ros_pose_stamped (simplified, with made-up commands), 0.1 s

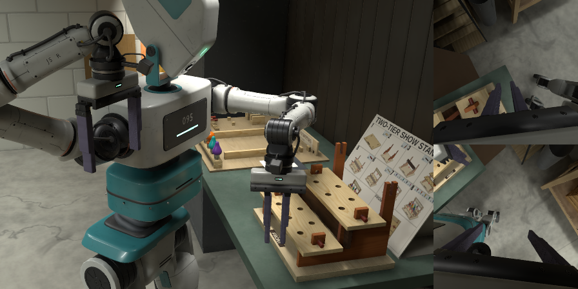R 181 -321 371, 0 0 -100, 0 -100 0, 128. L 447 -64 123, 9 -18 -98, -89 -46 0, 26. Base. Camera 854 -1045 786, -47 80 -37, 86 51 2
right_pose: {position: {x: 0.1813, y: -0.3209, z: 0.3708}, orientation: {x: -1.000, y: 0.001, z: 0.000, w: 0.001}}
right_gripper: {position: 0.1280}
left_pose: {position: {x: 0.4472, y: -0.0638, z: 0.1234}, orientation: {x: 0.848, y: -0.519, z: 0.089, w: 0.054}}
left_gripper: {position: 0.0258}
base: {forward: 0.0000, left: 0.0000, turn_left: 0.000}

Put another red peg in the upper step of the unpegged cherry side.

right_pose: {position: {x: 0.1795, y: -0.3202, z: 0.3711}, orientation: {x: -1.000, y: 0.001, z: 0.000, w: 0.000}}
left_pose: {position: {x: 0.4459, y: -0.0631, z: 0.1244}, orientation: {x: 0.848, y: -0.519, z: 0.090, w: 0.054}}
base: {forward: -0.0272, left: 0.0001, turn_left: 0.003}
